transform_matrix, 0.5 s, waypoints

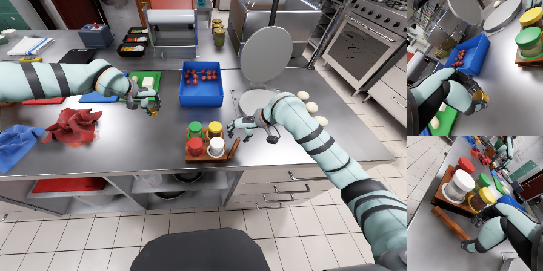R 468 -175 901, 0 0 -100, 54 84 0, 40, tips 12 13 104, 18 65 106, 3 65 105. L 578 131 962, 0 0 -100, -77 64 0, 20, tips 13 -21 104, 18 -53 106, 3 -54 105. Base. Head -6 46. Camera 135 -8 1368, 60 -7 -79, -10 -100 1
right matrix: -0.841 0.540 -0.001 0.468 0.540 0.841 0.005 -0.175 0.003 0.004 -1.000 0.901; gripper: 0.040; thumb: 0.012 0.013 0.104; index: 0.018 0.065 0.106; middle: 0.003 0.065 0.105
left matrix: -0.643 -0.766 0.002 0.578 -0.766 0.643 -0.003 0.131 0.001 -0.003 -1.000 0.962; gripper: 0.020; thumb: 0.013 -0.021 0.104; index: 0.018 -0.053 0.106; middle: 0.003 -0.054 0.105
base: 0.000 0.000 0.000
head: -0.098 0.798

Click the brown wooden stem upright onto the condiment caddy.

right matrix: -0.841 0.541 0.001 0.468 0.541 0.841 0.004 -0.175 0.002 0.004 -1.000 0.898
left matrix: -0.643 -0.766 0.002 0.578 -0.766 0.643 -0.003 0.131 0.001 -0.004 -1.000 0.963; gripper: 0.005; thumb: 0.019 -0.064 0.080; index: 0.017 -0.024 0.090; middle: 0.004 -0.037 0.097
